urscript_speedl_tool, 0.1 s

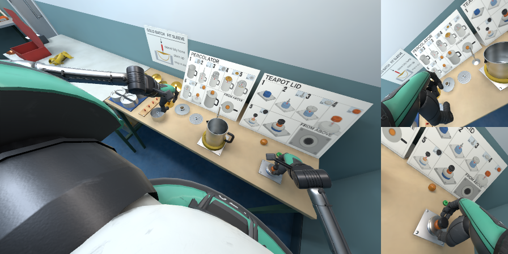R 382 571 175, 0 100 -1, 61 0 79, 33, tips 14 23 124, 24 71 126, 7 71 125, -9 40 58, -22 40 53. L -93 420 409, 1 100 1, -52 1 -86, 20, tips 16 -22 107, 17 -71 107, 6 -44 74, -10 -40 66, -22 -39 60. Base. Head 31 54. Camera 1433, -1 82 57, 100 1 0

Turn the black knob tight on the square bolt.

speedl(in_tool([0.005, -0.005, -0.009, 0.04, -0.04, -2.08]), a=5) # right
rq_move(165) # right
set_thumb([0.000, 0.000, 0.000]) # right
set_index([0.000, 0.000, 0.000]) # right
set_middle([0.000, 0.000, 0.000]) # right
set_ring([-0.010, 0.005, 0.039]) # right
set_little([-0.008, 0.006, -0.013]) # right
speedl(in_tool([0.000, 0.000, 0.000, 0.00, 0.00, 0.00]), a=5) # left
rq_move(200) # left
set_thumb([0.000, 0.000, 0.000]) # left
set_index([0.000, 0.000, 0.000]) # left
set_middle([0.000, 0.000, 0.000]) # left
set_ring([0.000, 0.000, 0.000]) # left
set_little([0.000, 0.000, 0.000]) # left
set_base([0.000, 0.000, 0.00])
set_head([0.00, 0.00])
